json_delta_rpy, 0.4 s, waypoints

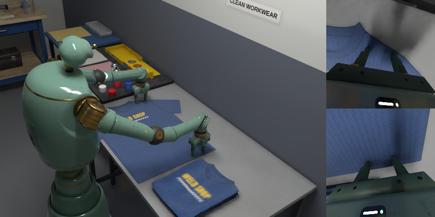R 611 -311 14, 0 0 -100, 100 1 0, 60. L 612 309 15, 0 1 -100, 100 0 0, 60. Base. Camera -332 -1337 1194, 47 69 -55, 83 -55 3

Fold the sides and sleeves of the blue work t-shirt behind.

{"right": {"position": {"x": -0.6, "y": 0.4, "z": -3.5}, "rotation": {"roll": 0.0, "pitch": 0.1, "yaw": 0.0}, "grip": 0.49}, "left": {"position": {"x": 0.6, "y": 0.0, "z": -5.4}, "grip": 0.49}, "base": {"forward": 0.0, "left": -0.1, "turn_left": 0.0}}
